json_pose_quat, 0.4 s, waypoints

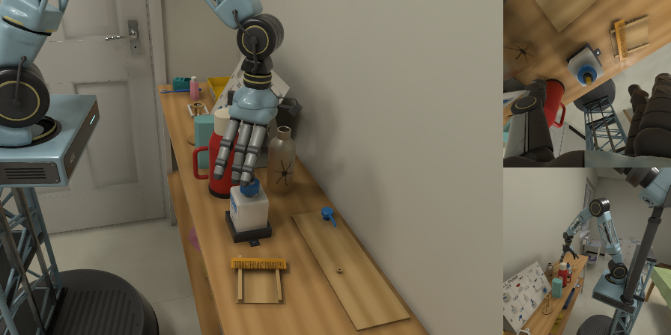R 593 -97 209, -4 -7 -100, -44 -90 8, 152, tips 0 -88 178, 30 118 162, 0 89 179, -30 118 163. Base. Camera 500 -932 714, 10 84 -53, 100 -9 4
{"arm": {"position": [0.593, -0.097, 0.209], "rotation": [0.036, 0.974, -0.225, -0.010], "gripper": 0.152, "thumb": [0.000, -0.088, 0.178], "index": [0.030, 0.118, 0.162], "middle": [0.000, 0.089, 0.179], "ring": [-0.030, 0.118, 0.163]}, "base": [0.000, 0.000, 0.000]}

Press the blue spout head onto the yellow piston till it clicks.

{"arm": {"position": [0.594, -0.097, 0.226], "gripper": 0.149, "thumb": [0.000, -0.086, 0.176], "index": [0.030, 0.125, 0.157], "middle": [0.000, 0.083, 0.178], "ring": [-0.030, 0.124, 0.157]}}
